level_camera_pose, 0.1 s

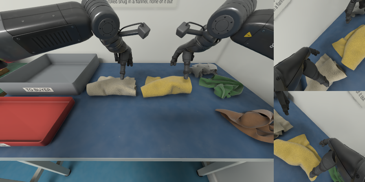R 190 219 388, 0 100 0, -15 0 99, 96, tips 15 -12 123, 24 105 124, 7 107 125, -10 40 66, -21 39 59. L -48 220 386, 1 100 0, -21 0 -98, 96, tips 15 12 123, 24 -105 125, 6 -106 126, -10 -40 66, -22 -39 60. Base. Head 0 20. Camera 1117, 0 67 74, 100 0 0
R547555347500600500485500599096t500500500i500500500m500500500r500500500l500500500 L488555346501600500479500402096t500500500i500500500m500500500r500500500l500500500 B500500500 E500500

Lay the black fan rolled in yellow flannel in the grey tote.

R545555345500600500485500599095r500500499 L481555345500600500489500401096i500499500r500500499l501500500
